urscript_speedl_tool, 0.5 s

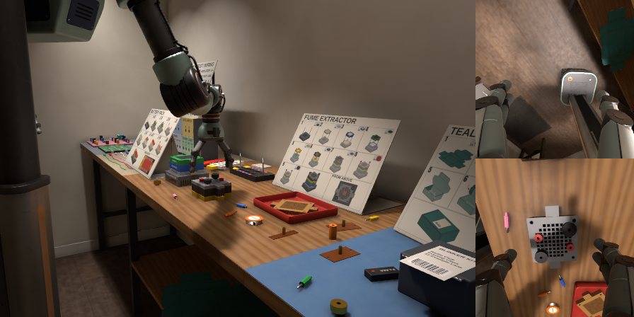R -89 247 1218, 0 100 0, 86 0 52, 120, tips 0 -69 146, 12 68 147, -12 68 147. L -758 128 1278, 0 100 0, 99 0 -14, 126, tips 0 75 145, 12 -74 147, -12 -74 147. Base. Camera 350, 0 18 98, 100 0 0

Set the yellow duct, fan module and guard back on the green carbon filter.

speedl(in_tool([0.002, -0.009, 0.097, 0.00, 0.00, 0.00]), a=5) # right
rq_move(36) # right
set_thumb([0.000, 0.017, 0.004]) # right
set_index([0.000, -0.014, 0.003]) # right
set_middle([0.000, -0.014, 0.002]) # right
speedl(in_tool([0.000, 0.000, 0.000, 0.00, 0.00, 0.00]), a=5) # left
rq_move(0) # left
set_thumb([0.000, 0.000, 0.000]) # left
set_index([0.000, 0.000, 0.000]) # left
set_middle([0.000, 0.000, 0.000]) # left
set_base([0.000, 0.000, 0.000])
